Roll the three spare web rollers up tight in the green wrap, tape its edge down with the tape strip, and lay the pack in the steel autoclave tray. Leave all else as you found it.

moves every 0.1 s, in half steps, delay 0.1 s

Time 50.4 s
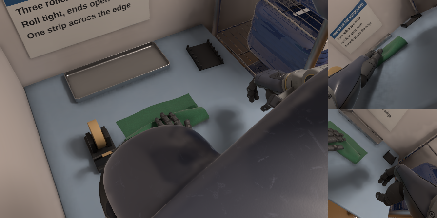C552 R565676395496600508448491585024t515528625i524566625m506566625r490540566l479539559e610659305 L510705373481590539540544419030t556396575i527357597m505347602r483355597l460377585e516658255

L514524473
L497526507
L485514529
L480504540
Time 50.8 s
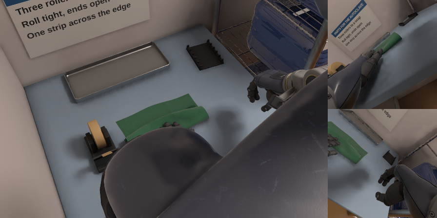C552 R565676395496600508448491585024t515528625i524566625m506566625r490540566l479539559e610659305 L510709372480590540540544420030t556396575i527356596m505347602r483355597l460377585e516658255

L479500542
L479500542m500501501
L479500542
L479502542
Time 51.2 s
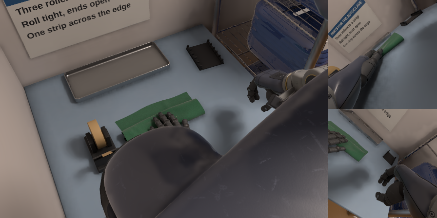C552 R565676395496600508448491585024t515528625i524566625m506566625r490540566l479539559e610659305 L506708381480590540539544420030t556396575i527356596m505347602r483355597l460377585e513661262

L479500542i500501502
L486490527i500500501l501501501
L500474498l501501501
L515470467l500500501
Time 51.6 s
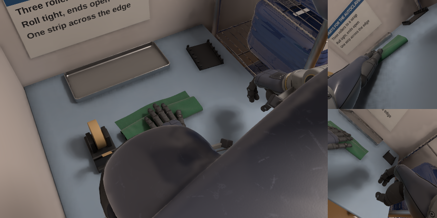C552 R564676395496600508448491585024t515528625i524566625m506566625r490540566l479539559e610659305 L503707388480590539540544419030t556396575i527356597m505347602r483355597l460378585e509664269

L530482440l500499500
L529492442
L511496472
L501500494l500500499
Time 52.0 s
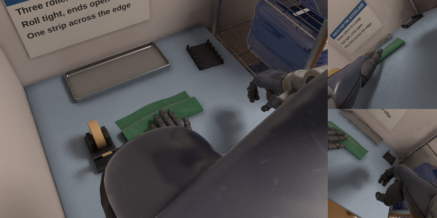C552 R565676395496600508448491585024t515528625i524566625m506566625r490540566l479539559e610659305 L508704377480590539540544419030t556396575i527356597m505347602r483355597l460377585e514660259

hold
Ll500500499
hold
Ll500500501
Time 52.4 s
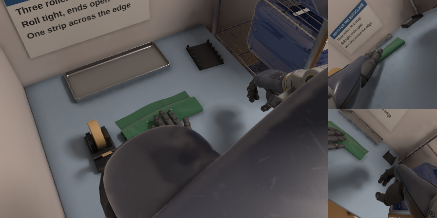C552 R565676395496600508448491585024t515528625i524566625m506566625r490540566l479539559e610659305 L508704378480590539540544419030t556396575i527356597m505347602r483355597l460377584e514660259

L502498500
hold
hold
Ll500500499
Ll500499499
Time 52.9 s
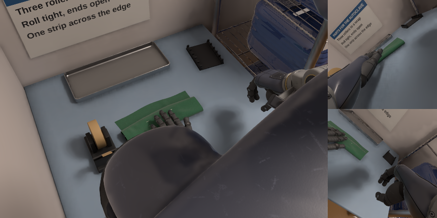C552 R565676395496600508448491585024t515528625i524566625m506566625r490540566l479539559e610659305 L508704378480590539540544419030t556396575i527356597m505347602r483355597l460377585e514660259

L499500494l500500499
L490506479
L484512468l500501501
L488522478
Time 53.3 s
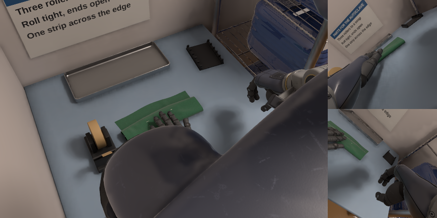C552 R565676395496600508448491585024t515528625i524566625m506566625r490540566l479539559e610659305 L507705375480590539540544419030t556396575i527356597m505347602r483355597l460377585e516658255

L493526497
L488516522
L478504540
L476502547i500501500
